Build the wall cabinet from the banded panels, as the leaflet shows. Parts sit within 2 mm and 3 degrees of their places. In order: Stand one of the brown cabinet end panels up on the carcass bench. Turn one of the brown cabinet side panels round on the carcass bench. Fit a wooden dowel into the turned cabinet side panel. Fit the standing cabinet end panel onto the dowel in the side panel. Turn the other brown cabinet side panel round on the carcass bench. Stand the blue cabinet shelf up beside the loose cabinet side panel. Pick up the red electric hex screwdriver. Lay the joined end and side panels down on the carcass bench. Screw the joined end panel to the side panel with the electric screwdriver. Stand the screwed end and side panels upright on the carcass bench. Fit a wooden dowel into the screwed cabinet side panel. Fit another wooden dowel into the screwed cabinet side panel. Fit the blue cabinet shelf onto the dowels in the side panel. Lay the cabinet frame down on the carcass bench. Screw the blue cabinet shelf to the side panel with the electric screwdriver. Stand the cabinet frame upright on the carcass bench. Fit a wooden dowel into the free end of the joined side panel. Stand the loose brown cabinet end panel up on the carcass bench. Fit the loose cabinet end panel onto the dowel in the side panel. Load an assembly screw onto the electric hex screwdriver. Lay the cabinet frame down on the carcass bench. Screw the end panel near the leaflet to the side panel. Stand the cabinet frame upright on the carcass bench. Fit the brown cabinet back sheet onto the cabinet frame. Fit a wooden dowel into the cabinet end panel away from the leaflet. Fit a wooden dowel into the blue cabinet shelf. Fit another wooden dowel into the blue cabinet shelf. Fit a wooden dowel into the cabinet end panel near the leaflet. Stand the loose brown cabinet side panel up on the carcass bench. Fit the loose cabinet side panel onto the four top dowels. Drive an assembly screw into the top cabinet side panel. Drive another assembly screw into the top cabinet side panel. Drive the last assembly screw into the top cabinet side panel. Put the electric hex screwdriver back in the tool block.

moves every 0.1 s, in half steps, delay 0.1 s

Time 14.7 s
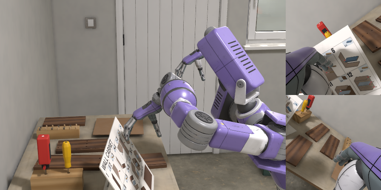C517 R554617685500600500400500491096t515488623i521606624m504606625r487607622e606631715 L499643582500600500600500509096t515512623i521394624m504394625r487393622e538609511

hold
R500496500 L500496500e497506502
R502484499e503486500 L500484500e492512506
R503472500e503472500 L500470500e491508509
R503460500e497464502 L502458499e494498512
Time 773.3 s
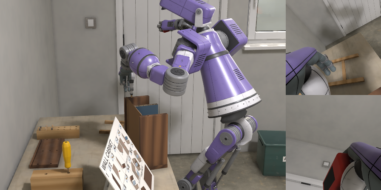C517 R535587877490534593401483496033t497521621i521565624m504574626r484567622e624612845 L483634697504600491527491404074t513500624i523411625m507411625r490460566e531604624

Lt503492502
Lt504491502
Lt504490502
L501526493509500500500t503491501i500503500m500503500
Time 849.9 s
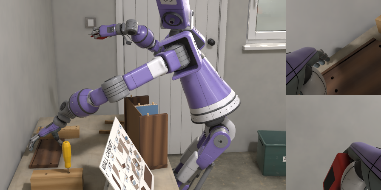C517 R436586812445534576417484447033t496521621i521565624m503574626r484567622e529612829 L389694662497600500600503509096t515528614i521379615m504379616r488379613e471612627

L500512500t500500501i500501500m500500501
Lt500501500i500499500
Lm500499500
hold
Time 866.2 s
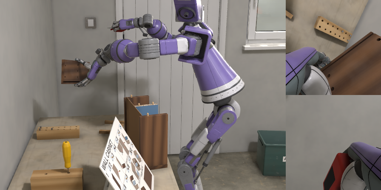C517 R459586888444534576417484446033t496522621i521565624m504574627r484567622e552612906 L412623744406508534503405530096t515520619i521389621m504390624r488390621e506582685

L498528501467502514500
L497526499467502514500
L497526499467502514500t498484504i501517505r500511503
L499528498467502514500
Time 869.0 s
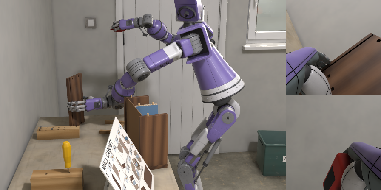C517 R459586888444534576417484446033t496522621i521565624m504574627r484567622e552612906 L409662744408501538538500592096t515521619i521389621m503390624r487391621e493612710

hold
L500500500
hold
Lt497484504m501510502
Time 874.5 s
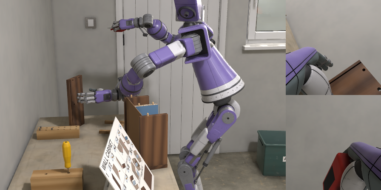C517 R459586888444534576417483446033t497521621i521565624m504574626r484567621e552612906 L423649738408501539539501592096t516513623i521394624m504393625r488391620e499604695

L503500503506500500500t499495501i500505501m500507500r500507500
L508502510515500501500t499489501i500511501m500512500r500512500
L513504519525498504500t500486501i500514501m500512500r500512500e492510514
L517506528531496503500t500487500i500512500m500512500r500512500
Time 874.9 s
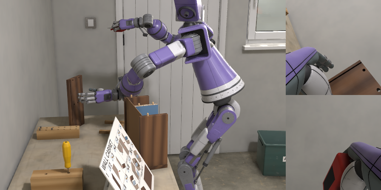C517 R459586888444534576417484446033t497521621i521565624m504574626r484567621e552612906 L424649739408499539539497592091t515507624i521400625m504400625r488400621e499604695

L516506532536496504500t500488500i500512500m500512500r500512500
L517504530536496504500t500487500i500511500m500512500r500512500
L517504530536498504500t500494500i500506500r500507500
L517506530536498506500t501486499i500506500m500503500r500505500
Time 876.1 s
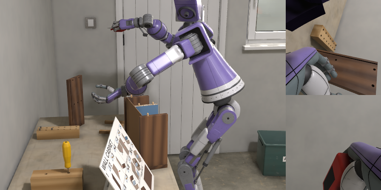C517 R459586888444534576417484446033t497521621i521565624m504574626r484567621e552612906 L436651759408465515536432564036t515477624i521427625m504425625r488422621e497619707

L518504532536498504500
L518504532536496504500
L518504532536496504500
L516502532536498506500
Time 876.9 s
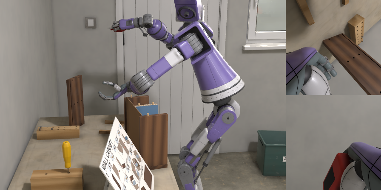C517 R459586888444534576417484446033t497521621i521565624m504574626r484567621e552612906 L443653772410458488539410520044t515483624i521424625m504423625r488422621e499629717

L503502520535496508500
L497500514534494511500
L490500508532492512500
L484500504533492514500e501506515
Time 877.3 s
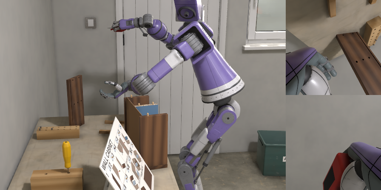C517 R459586888444534576417484446033t497521621i521565624m504574626r484567621e552612906 L444653776414457473545411498044t515483624i521424625m504423625r488422621e500633722

L481500501533490514500
L478498499532490516500
L478498498532490516500
L478498498532492516500
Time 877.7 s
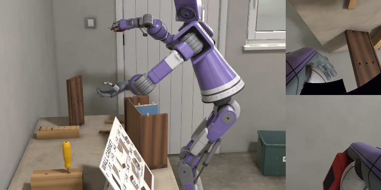C517 R459586888444534576417483446033t497521621i521565624m504574626r484567621e552612906 L440653776421457456555419480044t515483624i521424625m504423625r488422621e501635725

L478498498533492514500
L479498495533490514500
L478498498532490516500
L478496498532490516500
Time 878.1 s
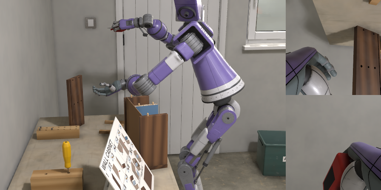C517 R459586888444534576417484446033t497521621i521565624m504574626r484567621e552612906 L436652775430461440566433466044t515483624i521424625m504423625r488422621e502637728

L480496497531490514500
L478496498531490514500
L478496498532490516500
L478496498532490516500
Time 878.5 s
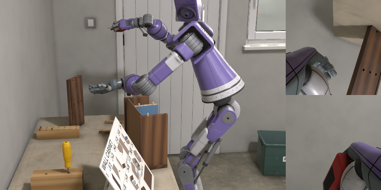C517 R459586888444534576417484446033t497521621i521565624m504574626r484567621e552612906 L431652773440469426576451458044t515483624i521424625m504423625r488422621e502638733

L479496495531490514500e495496517
L479496495531492514500e495494515
L477494496532490516500
L477496496533490515500
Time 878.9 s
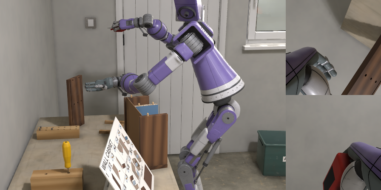C517 R459586888444534576417483446033t497521621i521565624m504574626r484567621e552612906 L427652772449482416584471455044t515483624i521424625m504423625r488422621e501638737

L478500491531492514500
L474508482528492513500
L476516475521494511500
L481522471
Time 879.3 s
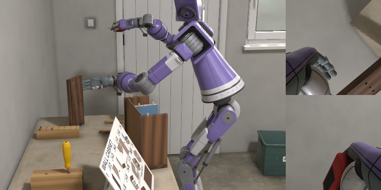C517 R459586888444534576417483446033t497521621i521565624m504574626r484567621e552612906 L422652770456497410590491457044t515483624i521424625m504423625r488422621e501637740

L489520476503500501500
L496510489
hold
hold
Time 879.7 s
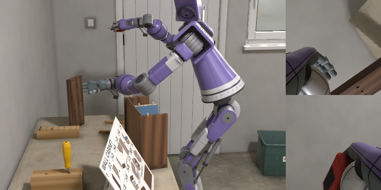C517 R459586888444534576417484446033t497521621i521565624m504574626r484567621e552612906 L419656765458500409590496458044t515483624i521424625m504423625r488422621e502638739

L491500482t500497500i500503500m500502500r500503500
L481500465499500498500t500495500i500505500m500505500r500505500
L476500451r500505500
L478498451t500495500m500501500
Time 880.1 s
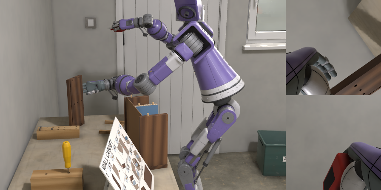C517 R459586888444534575417483446033t497521621i521565624m504574626r484567621e552612906 L417656761458500409590495458040t515480624i521426625m504425625r488425622e501638736

L477500449t501483496i500509498m500504499
L477500449t500497500i500502500m500501500e495488468
L480500456t499505501i500498501
L483498466t499509502i500495501
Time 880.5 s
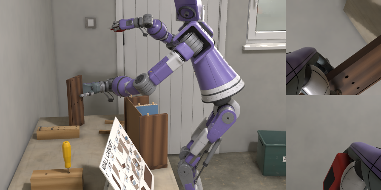C517 R459586888444534575417483446033t497521621i521565624m504574626r484567621e552612906 L411656750458500409590495458022t516469623i521433624m504429625r488428621e501636729

L491498480
hold
hold
hold
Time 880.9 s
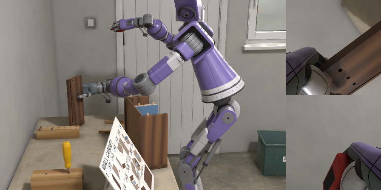C517 R459586888444534576417484446033t497521621i521565624m504574626r484567621e552612906 L409656745457500409590495458034t515477624i521429625m504429625r488428621e501635726

Lt500494500i500505500m500504500r500505500
hold
Lt500494500i500505500m500505500r500505500
Lt500495500i500505500m500504500r500505500
Lt500496500i500505500m500504500r500505500
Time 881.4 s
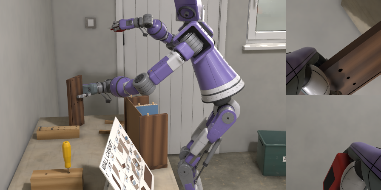C517 R459586888444534576417483446033t497521621i521565624m504574626r484567621e552612906 L409656745457500409590495458022t515471624i521434625m504433625r488433622e501635726

Lt500496500i500505500m500505500r500505500
Lt500496500i500505500m500505500r500505500
Lt500498500i500505500m500505500r500505500
Lt500500499i500500499m500505500r500505500
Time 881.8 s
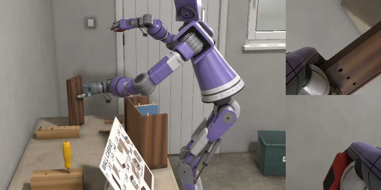C517 R459586888444534576417483446033t497521621i521565624m504574626r484567621e552612906 L409656746457500409590495458014t515468625i521439626m504439625r488440622e501635726

Lt500497499i500502499m500501500r500505500
Lt502482494i499509497m500502498
Lt503468487i499517494m500506496r500504498
Lt505459480i499522491m500510495r501506497
Lt505461480i499522490r501507497
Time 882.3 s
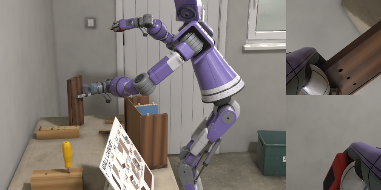C517 R459586888444534576417484446033t497521621i521565624m504574626r484567621e552612906 L409656745458500409590495458010t515467624i521441625m504441624r487443622e501635726

Lt505462481r501506497
L500500500i501523490
Li504523490
Lt505462481r500505498
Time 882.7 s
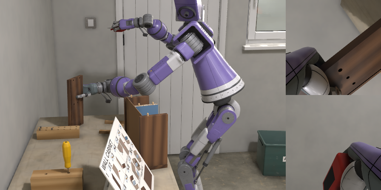C517 R459586888444534576417484446033t497521621i521565624m504574626r484567621e552612906 L409656745457500410590495457009t515466624i516441625m503442624r488443621e501635726

hold
L500492500
L500476500
L500452500t502462480
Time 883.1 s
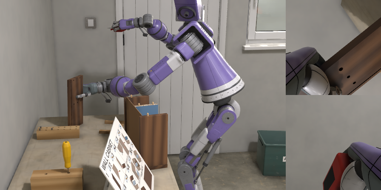C517 R459587888444534576417484446033t497521621i521565624m504574626r484567621e552612906 L409655746457501410590495457009t517466624i519441625m503442624r487444621e501635726

L500432500
L499416503506500504500t499463481i501525489m501508497
L494406507514502508500e482470485
L488398513519502512500e478466493
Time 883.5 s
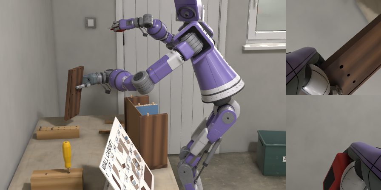C517 R459586888444534576417484446033t497521621i521565624m504574626r484567621e552612906 L409640746457503410590498457009t518465624i519440626m503442625r487445621e499631723

L486400514524502514500e479468501
L487402516525502516500e481470505
L487398516526502518500t498464481i500525488
L487398516528504517500
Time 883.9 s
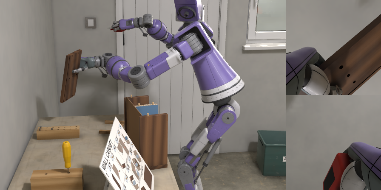C517 R459587888444534576417484446033t497521621i521565624m504574626r484567621e552612906 L405618749455514412589516457009t518465624i520440626m504442625r487444621e494624722

L487398516528504517500
L486398514527502516500t498463481i498523489
L486400514525502516500e478458521
L487404516525504516500e480456520
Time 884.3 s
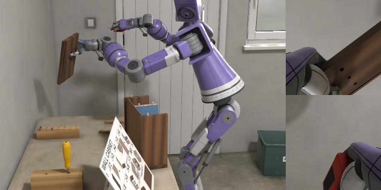C517 R459586888444534576417484446033t497521621i521565624m504574626r484567621e552612906 L402596753450527417585535460010t516466624i523441625m504442625r487443622e490617726

L488408513525504516500i497521490e482460521
L491424510520502514500e486466520
L494450507514502508500
L496468506508502505500i504525488r501505498
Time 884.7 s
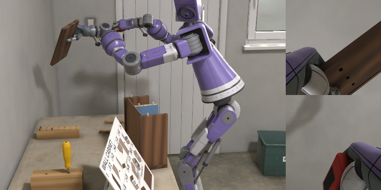C517 R459586888444534576417484446033t497521621i521565624m504574626r484567621e552612906 L399579755446534423580550466009t513466624i516441625m503442625r487443621e486608731

L499486503
hold
Li500523489
hold
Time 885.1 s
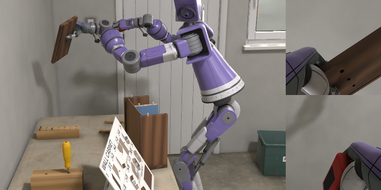C517 R459586888444534576417484446033t497521621i521565624m504574626r484567621e552612906 L399576756445535425579552467010t513466624i520442625m504442625r487442622e485606732

Li499522490 B499502502
Li496519491 B495507510
B489514520
Lt505462482i502522490 B484521529
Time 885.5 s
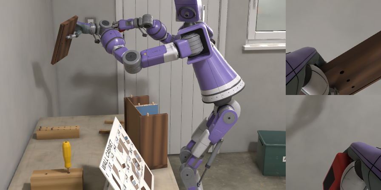C517 R457587884443535574418483445033t497521621i521565624m504574626r484567621e551612904 L400577751446535423579552468010t511467624i516442624m503442625r487442622e486606730

Lt505462481i504523489 B480527536
B477531542
Lt505462481i499520491 B476531543
B477529541
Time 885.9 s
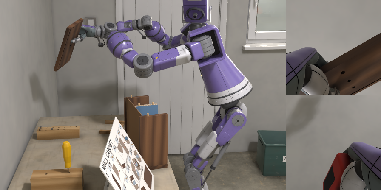C517 R454587855435534567425484436033t497521621i521565624m504574626r484567621e545612888 L413577716455535418582552478010t511467624i519443625m504442625r487441622e500606707

Lt506462481i502522490 B479527538
Li504523489 B483523532
B487517524
Rr502496500 Li501522490 B493509513
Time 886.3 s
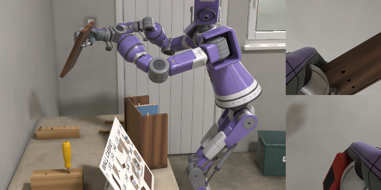C517 R455586828428534560433484428033t497521621i521565624m504574626r484567621e541612869 L429576685464535413584552487010t512467624i519442625m504442625r487442622e517606685

hold
hold
L498500504t505462481i498519491m501508496
hold
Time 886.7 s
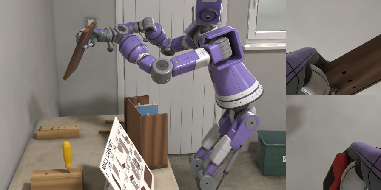C517 R455587826427534559434484427033t497521621i521565624m504574626r484567622e541612866 L431577683466535413585552487010t513467624i522443625m504442625r487442622e521606681

hold
Lt506462481i502523489
hold
hold
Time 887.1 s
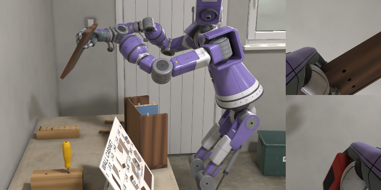C517 R455586825427534559434484427033t497521621i521565624m504574626r484567622e541612866 L431577682466535413585552488010t514467624i520442625m504442625r487443621e521606681

Li498520491
Li497518492
L508502497502502502500
L523510490505506508500i498520491
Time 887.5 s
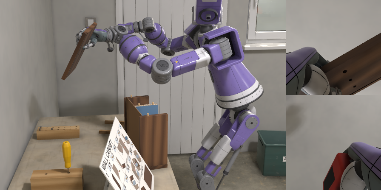C517 R455586825427534559434484427033t497521621i521565624m504574626r484567622e541612866 L431577682465535413584552488010t515467625i521442625m504442625r487442622e521607681

L540522480507510513500
L559532470510514521500
L573536465512518525500t503461481i493516493
L577540465512518525500
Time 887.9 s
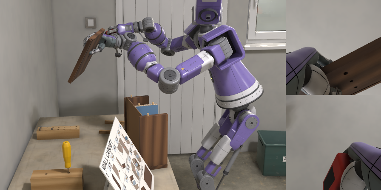C517 R455587825427534559434484427033t497521621i521565624m504574626r484567622e541612866 L441582677453536419576563484010t515468625i527444625m505442625r487441622e529615671

L577542463514518525500e601546422
L575542463515518527500i498521490r501507497e609534425
L577540463515518527500
L577542461514518525500
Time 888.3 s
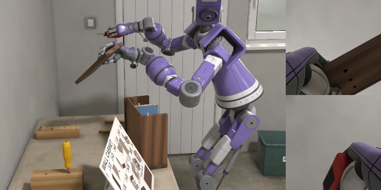C517 R455587825427534559434483427033t497521621i521565624m504574626r484567622e541612866 L457592670435532431560578481010t515467625i526443625m504442625r487442622e550626654

L577542461515518527500i492514494
L577544461515520527500
L577544463513520527500t507460480m500507497e627472460
L575542463512518525500t508460480i496517492
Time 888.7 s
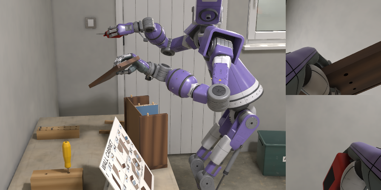C517 R455586825427534559434483427033t497521621i521565624m504574626r484567622e541612866 L473601662420525445541590482010t513468625i523444625m504442625r487441622e579627642

L571542463514518525500i497519491
L573542461515518527500
L573544461515516527500e585486508
L576548459515518527500i490514493r501509496
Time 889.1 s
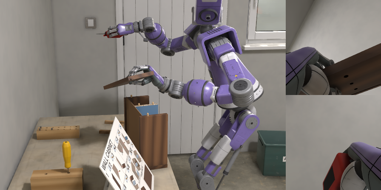C517 R455586825427534559434483427033t497521621i521565624m504574626r484567622e541612866 L488610655410514459520597487010t514469625i529446624m504442625r487440622e602620638

L571548461512518525500
L557558466512514519500t508460480i493517492
L540560476509508513500
L521552488505504508500t509460480i501520491r501506498
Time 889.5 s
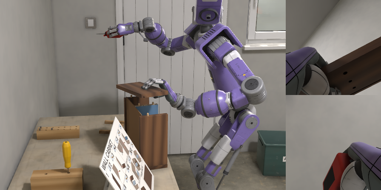C517 R455586825427534559434483427033t497521621i521565624m504574626r484567622e541612866 L502621649404502472504600494010t513468625i518443625m504442625r488442621e615618641

L506534495
L500516498
hold
L502500500
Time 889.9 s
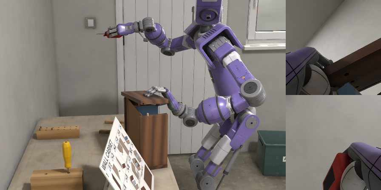C517 R455586825427534559434484427033t497521621i521565624m504574626r484567622e541612866 L503627648404500473502600495010t518469625i528445624m504442625r488441622e615622643

hold
hold
L502500496506502499500
L501502494512504499500
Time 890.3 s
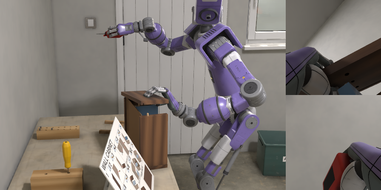C517 R455586825427534559434484427033t497521621i521565624m504574626r484567622e541612866 L503628648404500473502600496010t518469625i528445624m504442625r488441622e616622643

L503502494514506499500
L504502496514506499500t504459480i491519490r501508497
L504502496512504499500
L501500494512504499500
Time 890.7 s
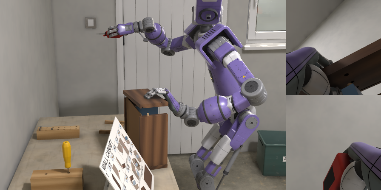C517 R455586825427534559434484427033t497521621i521565624m504574626r484567622e541612866 L504629647403504477503600505010t517468625i526445625m504442625r488441622e616621643

L502500496
hold
hold
L500504502500500502500
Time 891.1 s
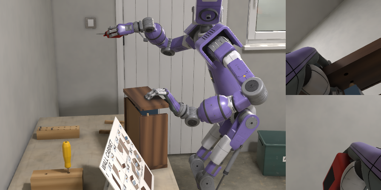C517 R455586825427534559434484427033t497521621i521565624m504574626r484567622e541612866 L504629646402506479504600509010t516468625i524444625m504442625r488441622e617620642

L500510502500502502500
L500512502
L500510502500502502500
L500506502
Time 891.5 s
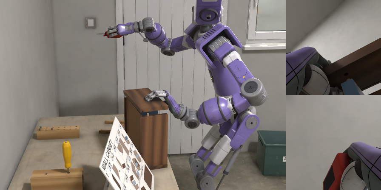C517 R455586825427534559434484427033t497521621i521565624m504574626r484567622e541612866 L504631646402505480503600509010t516468625i524444625m504442625r488441622e616621643

hold
hold
hold
L502502500
L502506500
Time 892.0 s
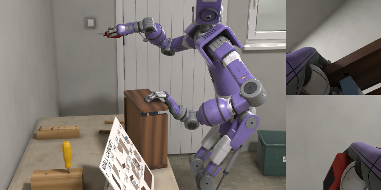C517 R455586825427534559434484427033t497521621i521565624m504574626r484567622e541612866 L504632647402504480502600509010t516468625i524444625m504442625r488441622e616622643

L500508500
L500508500
L500508500
L502508500
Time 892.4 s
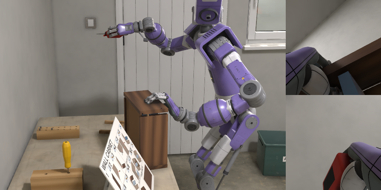C517 R455586825427534559434484427033t497521621i521565624m504574626r484567622e541612866 L504634647402504480502600509010t516468625i524444625m504442625r488441622e615623644

hold
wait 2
L500504500
Lt505460479i496522489r500509496
hold
